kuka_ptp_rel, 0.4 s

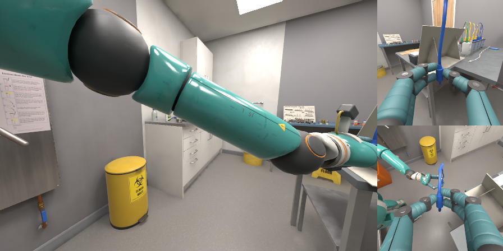R joints 122 108 -87 83 -44 85 -131, 434 -427 432, 45 54 -71, 77 -64 0, 6, tips 0 -14 144, 12 9 146, -12 11 146. L joints 97 10 -101 68 -46 -29 -127, 551 -296 158, 50 -86 -6, -86 -50 -8, 7, tips 0 12 144, 12 -12 146, -12 -13 146. Torso joints 479. Base. Camera 198 23 244, 96 24 -14, 24 -97 0

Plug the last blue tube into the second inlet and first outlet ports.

R: PTP_REL {A1 0.03, A2 0.05, A3 0.03, A4 0.08, A5 -0.02, A6 0.01, A7 0.05}
R: GRIP(0.0)
L: PTP_REL {A1 0.04, A2 0.05, A3 -0.02, A4 0.12, A5 0.09, A6 -0.08, A7 -0.08}
L: GRIP(0.0)
SET_base({forward 2.7, left -38.8, turn_left -1.15})
